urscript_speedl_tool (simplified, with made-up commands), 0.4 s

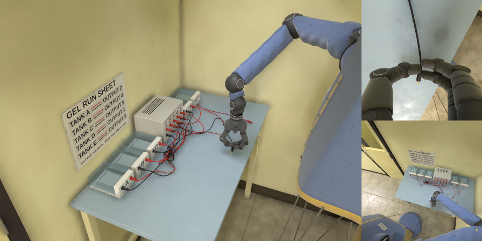R 256 977 1210, 0 100 0, 98 0 -18, 0, tips 0 -13 158, 15 7 159, -15 10 160. Base. Camera 1016, -1 55 83, 100 2 0

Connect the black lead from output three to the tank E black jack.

speedl(in_tool([0.002, -0.001, -0.004, 0.00, 0.00, 0.00]), a=5)
rq_move(255)
set_thumb([0.000, 0.000, 0.000])
set_index([0.000, 0.000, 0.000])
set_middle([0.000, -0.003, 0.000])
set_base([0.000, 0.000, 0.000])
